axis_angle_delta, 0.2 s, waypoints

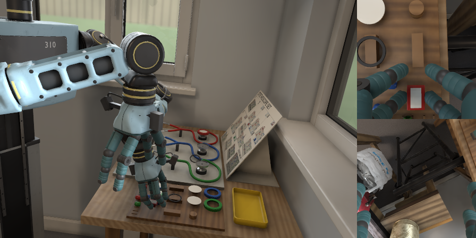R 535 -69 244, 0 0 -100, 0 100 0, 112, tips 19 -66 131, 19 66 131, -19 66 131, -19 -66 131. L 459 130 35, 31 15 -94, 43 -90 0, 18, tips 19 17 131, 19 -17 131, -19 -18 131, -19 17 131. Base. Camera 868 -474 522, -49 81 -31, 83 54 9

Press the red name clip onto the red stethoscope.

right position: 0.0 0.0 0.0; rotation: -0.33 -0.94 0.02 0.1
left position: -0.2 0.3 1.2; gripper: 1.8; thumb: 0.0 0.0 0.0; index: 0.0 0.0 0.0; middle: 0.0 0.4 -0.1; ring: 0.0 -0.4 -0.1
base: 0.0 0.0 0.0
